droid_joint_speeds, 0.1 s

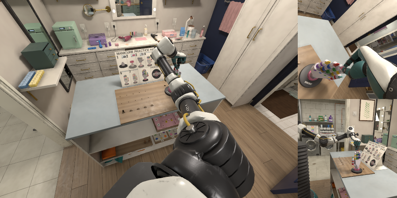R joints 39 50 63 -9 -100 57, 370 -730 259, -23 -13 -96, -9 -98 15, 0, tips 16 39 124, 17 52 126, 6 45 63, -10 43 56, -22 41 51. Torso joints 375. Base. Head -48 46. Camera 56 -67 677, 45 -51 -73, -74 -67 1

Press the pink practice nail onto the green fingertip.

[0.00, 0.00, 0.00, 0.00, 0.00, 0.00, 1.00, -0.002, -0.025, 0.003, -0.001, 0.021, 0.000, 0.000, 0.000, 0.000, 0.000, 0.000, 0.000, 0.000, 0.000, 0.000, 0.000, 0.000, 0.000, 0.00, 0.00, 0.00]
